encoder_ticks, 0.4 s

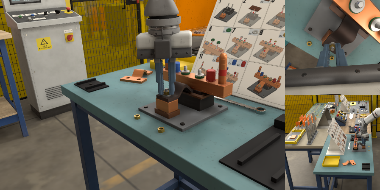R joints 36 38 91 0 51 90, 535 -350 920, 1 -1 -100, 81 -59 1, 12. Torso joints 480. Base. Camera 253 -817 1120, 40 84 -36, 89 -45 -6
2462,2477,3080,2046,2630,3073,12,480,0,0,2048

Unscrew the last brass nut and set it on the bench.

2460,2477,3080,2041,2633,2465,0,480,0,0,2048
